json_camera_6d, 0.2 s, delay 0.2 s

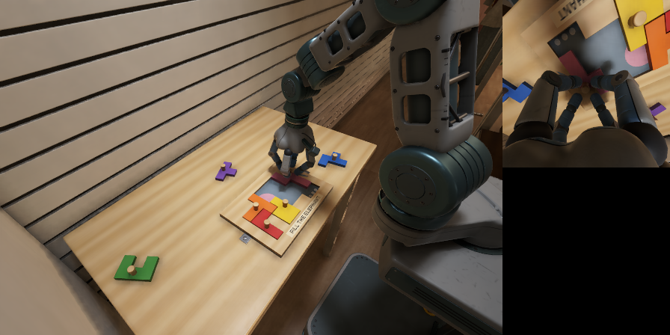R 117 2 737, 1 74 67, -91 -27 31, 29, tips 0 -23 157, 24 0 157, 0 24 157, -24 0 157. Camera 1302, -3 -75 -67
{"arm": {"position": [0.117, 0.002, 0.737], "rotation": [-0.411, 0.615, -0.673, -0.912, -0.273, 0.307], "gripper": 0.029, "thumb": [0.000, -0.023, 0.157], "index": [0.024, 0.000, 0.157], "middle": [0.000, 0.024, 0.157], "ring": [-0.024, 0.000, 0.157]}}

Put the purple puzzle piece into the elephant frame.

{"arm": {"position": [0.073, -0.033, 0.717], "rotation": [-0.411, 0.617, -0.671, -0.912, -0.264, 0.315], "gripper": 0.030, "thumb": [0.000, -0.024, 0.157], "index": [0.024, 0.000, 0.157], "middle": [0.000, 0.024, 0.157], "ring": [-0.024, 0.000, 0.157]}}
